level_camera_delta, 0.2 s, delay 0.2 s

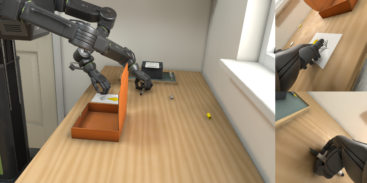R 53 446 1212, 5 100 -1, 98 -5 -19, 9, tips 15 24 90, 15 55 91, 5 37 62, -9 34 56, -17 33 50. L -169 443 1130, 1 100 0, -87 1 49, 0, tips 54 -81 67, 19 -68 88, 4 -71 93, -11 -66 89, -26 -58 77. Base. Camera 443, 2 35 94, 100 -5 0

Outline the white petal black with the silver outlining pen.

R500503500500500500493t500504501i500493501m500500500r500500500l500500500 L501503501501500501500t500500500m499498502r500500501l500500500 B500500500
